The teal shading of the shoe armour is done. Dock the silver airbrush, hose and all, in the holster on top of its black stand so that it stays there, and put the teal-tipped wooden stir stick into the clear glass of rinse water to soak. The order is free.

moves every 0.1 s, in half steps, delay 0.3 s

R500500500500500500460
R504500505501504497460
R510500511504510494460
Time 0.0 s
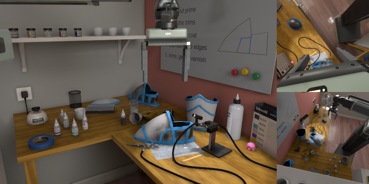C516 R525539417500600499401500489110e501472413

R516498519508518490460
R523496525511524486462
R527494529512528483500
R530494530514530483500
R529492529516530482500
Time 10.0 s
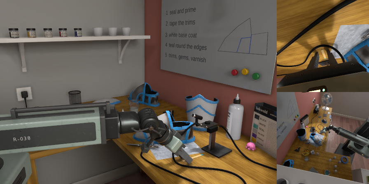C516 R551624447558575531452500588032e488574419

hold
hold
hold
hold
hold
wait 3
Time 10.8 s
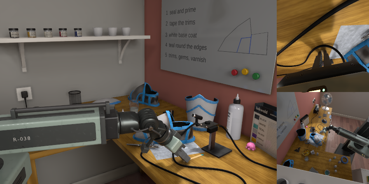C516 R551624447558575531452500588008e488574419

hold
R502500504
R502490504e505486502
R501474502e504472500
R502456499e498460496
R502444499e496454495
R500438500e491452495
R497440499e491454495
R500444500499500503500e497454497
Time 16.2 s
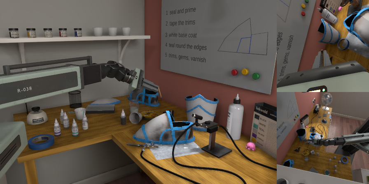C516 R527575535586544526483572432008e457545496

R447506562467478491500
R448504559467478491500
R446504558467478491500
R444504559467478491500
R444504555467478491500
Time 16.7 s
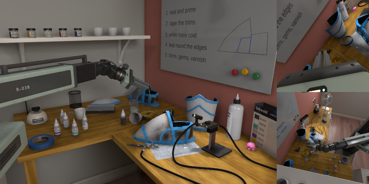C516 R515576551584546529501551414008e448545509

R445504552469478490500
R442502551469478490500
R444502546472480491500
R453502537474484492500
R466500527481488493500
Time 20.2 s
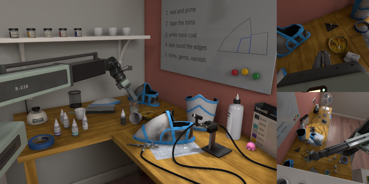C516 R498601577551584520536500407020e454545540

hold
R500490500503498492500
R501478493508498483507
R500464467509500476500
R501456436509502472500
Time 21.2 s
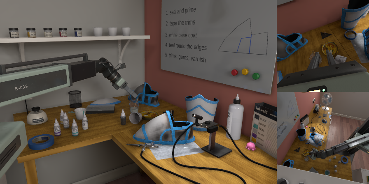C516 R498593564566571524535499406028e444545526

R504512377490526507500
R503514377489526510500
R501516378489528510500
R497518380490528511500
R494518377491528513500
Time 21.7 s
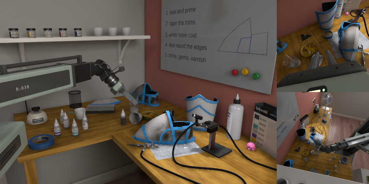C516 R500594530569573504514492401028e442545507

R492520378492528515500
R493520380492528517500
R495520381495530518500
R500520385499530518500
R515520405507524515500
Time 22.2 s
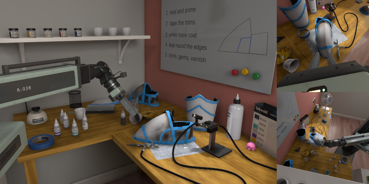C516 R499598501560578485494486401028e445545490

R533518429513516509500
R540512462515510504500
R535506486513504499500
R522502499
R507500501502500499500
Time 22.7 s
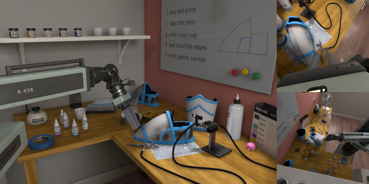C516 R503603474545587478474489404028e455545472

hold
hold
hold
R500502500
R500514500e502514499
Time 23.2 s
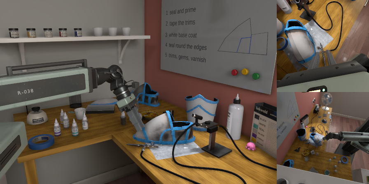C516 R507604473545587481473493404028e459545468

R500534500e502532499
R500550500e502546499
R500558500e507548497
R500560500e507546497
R500556500e504546498
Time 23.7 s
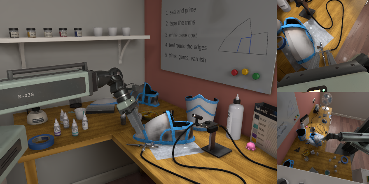C516 R506608473545587481473493404028e459548468

R500552500e500546500
R500544500e494546501
R500528500e492534502
hold
hold
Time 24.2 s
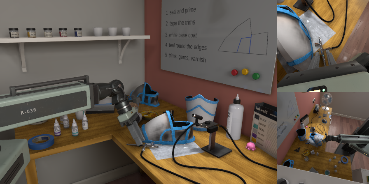C516 R507621473544588481473493404028e460561468

hold
hold
R500500500500500500472
hold
hold
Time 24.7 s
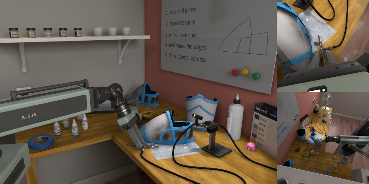C516 R507624473545587481473493404028e459565468

hold
hold
hold
hold
hold
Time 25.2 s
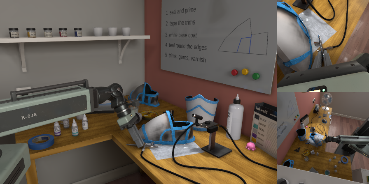C516 R507624473545587481473493404010e459565468

R500496500
R500486500e501486502
R500470500e501470502
R500454500e496460502
R500440500e493454503
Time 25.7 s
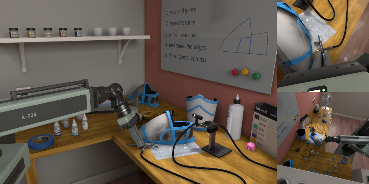C516 R507624473545587481473493404010e459565468

R500440500e493454503
R500444500e496454502
R500446500e498454501
R500446500e500454500
R500448500e500454500
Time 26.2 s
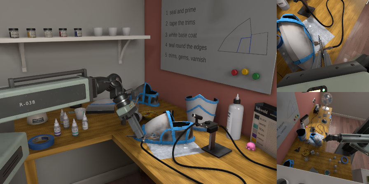C516 R506611473547586481473493404010e458555468

R500456500e506454499
R500468500e506466499
hold
hold
hold
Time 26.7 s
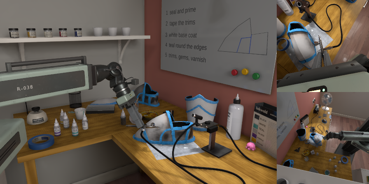C516 R507600473545587481473493404010e458542468

hold
hold
R500508491503500507500
R501518484509500515500
R503526474515498524500
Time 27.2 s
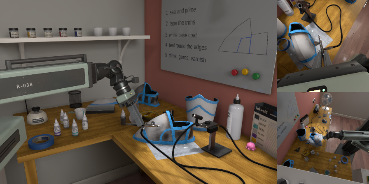C516 R507599473545587481473493404010e459540468

R504528470520498528500
R504524470525498530500
R505518473527496529500
R509510476530496526500
R513502481532496522500
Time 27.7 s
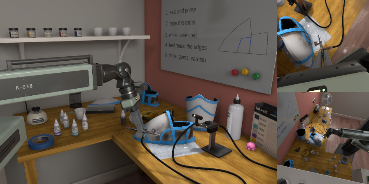C516 R507604468531595491474499403010e467540459

R517494485533496520500
R522486490535496519500
R527478492538496515500
R531470495538496511500
R537462498538496506500
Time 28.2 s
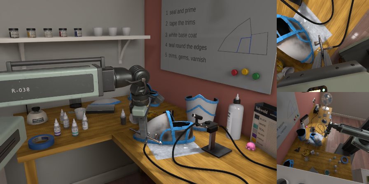C516 R510606463506597522476523406010e482540440

R545456501539498504500
R552450502540498501500
R556444503539498499500
R560438505541498498500
R562434506540498497500
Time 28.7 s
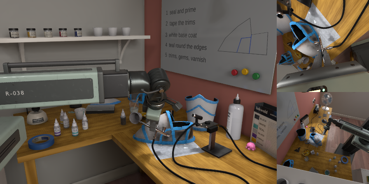C516 R520597462497584554476552418010e496540421

R564434505537500494500
R558442506531502495500
R545466508518500496500
R534492511505498496500
R519502507
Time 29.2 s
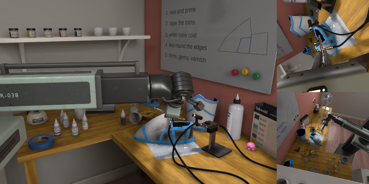C516 R536581463497561579479577440010e512540408

hold
R500500500
hold
hold
hold
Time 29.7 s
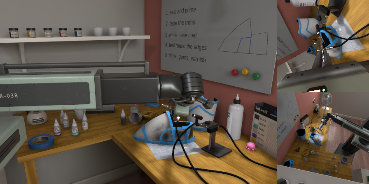C516 R542579465498557582481580443010e519540407

R503502503499500503500
R507502506
R512506508498498501500
R517508508495498498500
R521510508495498498500
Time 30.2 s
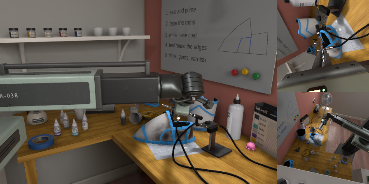C516 R542579465498558582480580443010e519540407

R520508506495498498500
R520508504
R518508505497500497500
R513506505497500497500
R508504503
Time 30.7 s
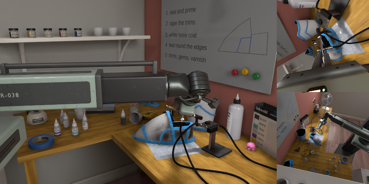C516 R547581467496561579482578440010e524540410

hold
R502500499500500500500
hold
hold
R500500500500500500535
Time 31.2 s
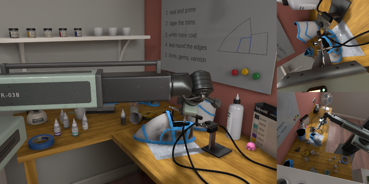C516 R549582468497563578483577438010e527540412

hold
hold
hold
hold
hold
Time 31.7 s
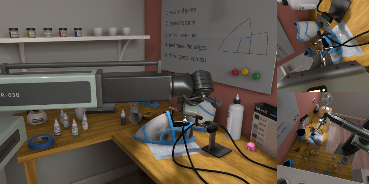C516 R549582468496563578483576438032e527540412

hold
hold
R499492489504500500500
R500482476511500499500
R502468462516500501500
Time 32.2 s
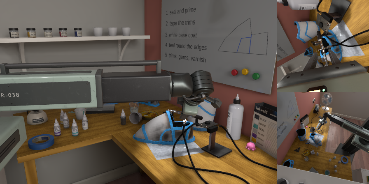C516 R549582468497563578483576438045e527540412

R502462453521500501500
R501460451520500500500
R500464458518498501500
R501472469513500500500
R501482479509500500500
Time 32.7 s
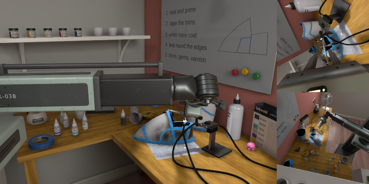C516 R550576460496553585482583448045e527540402

R501490488504500500500
hold
hold
hold
hold
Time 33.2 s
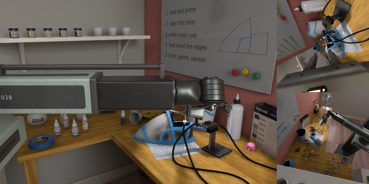C516 R550571453496545589482588455045e528540393

hold
hold
hold
hold
hold
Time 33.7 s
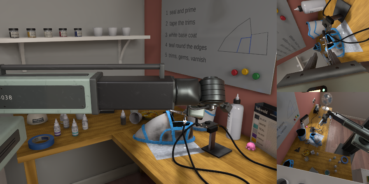C516 R550571453496545589482588455045e528540393

hold
hold
hold
hold
hold
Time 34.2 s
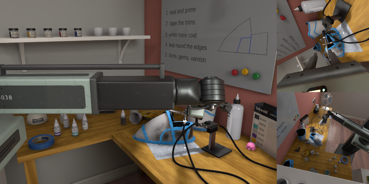C516 R550571453496545589482588455045e528540393

hold
hold
hold
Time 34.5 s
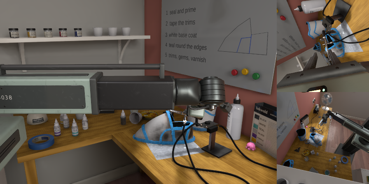C516 R550571453496545589482588455045e528540393

hold
hold
hold
hold
hold
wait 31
done
